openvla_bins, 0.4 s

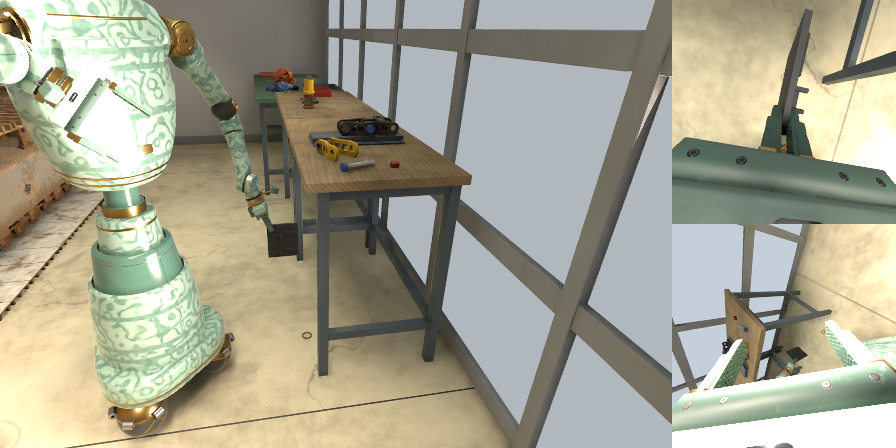R -404 -177 783, 69 46 56, -45 88 -17, 100. L -265 15 1614, 35 82 46, 20 41 -89, 8. Base. Camera 1281, 2 -90 -44

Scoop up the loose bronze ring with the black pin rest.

128 128 128 128 128 128 231 133 128 132 129 126 126 1 128 128 128
